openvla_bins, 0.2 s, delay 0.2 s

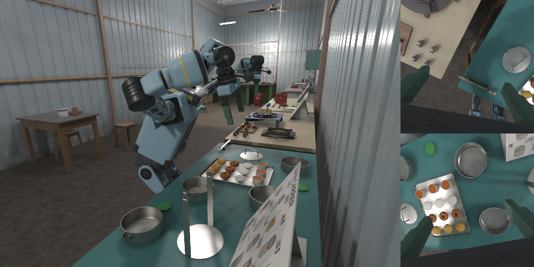R 131 -69 807, 28 89 37, -46 46 -76, 110. L 382 -282 1510, 3 96 28, -18 28 -94, 110. Base. Camera 534, -3 -96 -28

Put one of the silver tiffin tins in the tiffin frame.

137 122 129 152 158 117 255 128 128 128 128 128 128 255 128 128 128
